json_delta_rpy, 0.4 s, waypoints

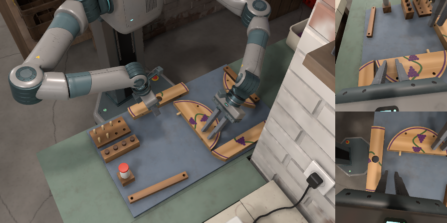R 465 -221 856, 5 25 -97, 98 -22 0, 23. L 672 -123 831, -9 -58 -81, -99 16 0, 30. Base. Camera 1107 -698 1966, -44 37 -81, 65 76 -1

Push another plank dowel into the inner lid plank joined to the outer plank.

{"right": {"position": {"x": -46.8, "y": -87.8, "z": -0.9}, "rotation": {"roll": -33.6, "pitch": 7.2, "yaw": -5.8}}, "left": {"position": {"x": -6.2, "y": -3.8, "z": -27.5}, "rotation": {"roll": 1.0, "pitch": 0.7, "yaw": -0.1}}, "base": {"forward": 0.0, "left": 0.1, "turn_left": 0.0}}
